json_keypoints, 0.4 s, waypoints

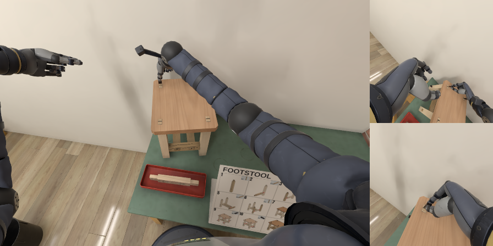R 749 -56 349, 10 25 -96, 98 -19 5, 0, tips 14 35 125, 17 51 125, 6 45 63, -10 42 56, -22 42 51. L 662 201 524, 22 -86 -45, -83 -41 38, 37, tips 15 -11 125, 15 -82 125, 6 -43 74, -10 -40 66, -21 -39 59. Base. Head -14 54. Camera 122 -17 843, 58 -14 -80, -24 -97 0
{"right": {"points": [737.9, -85.8, 464.4, 739.5, -54.2, 348.2, 759.1, -58.1, 349.2], "thumb": [14.4, 35.4, 124.9], "index": [16.7, 51.1, 125.4], "middle": [6.4, 44.7, 63.0], "ring": [-10.0, 41.8, 56.2], "little": [-21.8, 41.7, 51.4]}, "left": {"points": [635.9, 305.1, 578.4, 638.4, 189.8, 534.7, 685.3, 213.0, 513.0], "thumb": [15.0, -10.9, 124.6], "index": [15.4, -81.8, 125.2], "middle": [5.8, -43.3, 74.0], "ring": [-9.6, -40.4, 65.8], "little": [-20.9, -39.3, 59.2]}, "base": [0.0, 0.0, 0.000], "head": [-0.238, 0.935]}

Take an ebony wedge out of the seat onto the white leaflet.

{"right": {"points": [732.7, -96.2, 477.0, 732.7, -63.8, 361.0, 752.8, -67.7, 361.7], "thumb": [16.2, 48.0, 120.8], "index": [17.6, 44.3, 122.9], "middle": [6.3, 44.7, 62.8], "ring": [-10.6, 42.3, 55.8], "little": [-21.5, 41.7, 51.3]}, "left": {"points": [635.6, 305.0, 578.5, 638.0, 189.7, 534.8, 685.2, 213.0, 513.1], "thumb": [15.4, -10.6, 124.5], "index": [16.1, -82.0, 125.3], "middle": [5.8, -43.5, 73.6], "ring": [-9.7, -39.9, 65.2], "little": [-21.5, -39.4, 58.7]}}
